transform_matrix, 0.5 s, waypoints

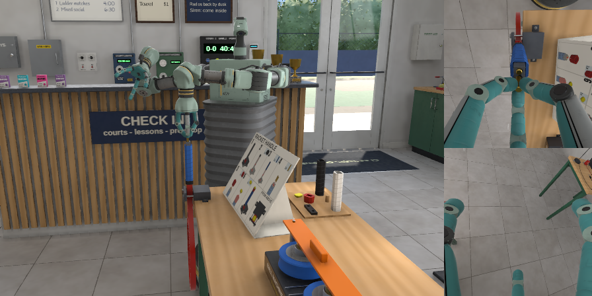R 391 -410 441, 81 7 -59, 3 -100 -8, 142, tips 0 -82 147, 71 41 147, -71 41 147. L 555 -20 276, -1 0 -100, -88 47 1, 4, tips 0 11 146, 8 -4 146, -9 -5 146. Base. Camera 1853 718 598, -88 -40 -25, -41 91 -1
right matrix: 0.591 0.034 0.806 0.391 -0.041 -0.997 0.072 -0.410 0.805 -0.076 -0.588 0.441; gripper: 0.142; thumb: 0.000 -0.082 0.147; index: 0.071 0.041 0.147; middle: -0.071 0.041 0.147
left matrix: -0.475 -0.880 -0.011 0.555 -0.880 0.475 -0.003 -0.020 0.007 0.008 -1.000 0.276; gripper: 0.004; thumb: 0.000 0.011 0.146; index: 0.008 -0.004 0.146; middle: -0.009 -0.005 0.146
base: 0.000 0.000 0.000

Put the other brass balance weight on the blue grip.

right matrix: 0.590 0.034 0.807 0.391 -0.040 -0.997 0.072 -0.410 0.806 -0.075 -0.587 0.441
left matrix: -0.475 -0.880 0.000 0.555 -0.880 0.475 -0.003 -0.019 0.003 -0.002 -1.000 0.258; gripper: 0.000; thumb: 0.000 0.003 0.143; index: 0.000 -0.001 0.142; middle: 0.001 0.003 0.140
